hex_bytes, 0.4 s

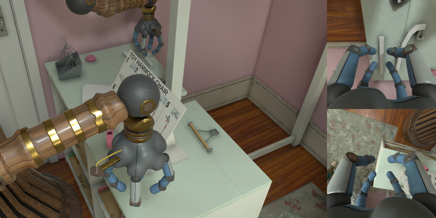R -27 707 534, 0 100 0, 3 0 100, 57, tips 0 -39 179, 38 0 178, 0 38 178, -38 0 178. L -36 967 1593, 0 100 0, -28 0 -96, 48, tips 0 34 179, 34 0 179, 0 -34 178, -34 0 179. Base. Camera 1038, 3 65 76, 100 -5 0

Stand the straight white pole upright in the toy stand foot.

800800800800800800B588008008008008008008008008008008008007F07FC828800800800C13800800800800800800800800800800800800800800800
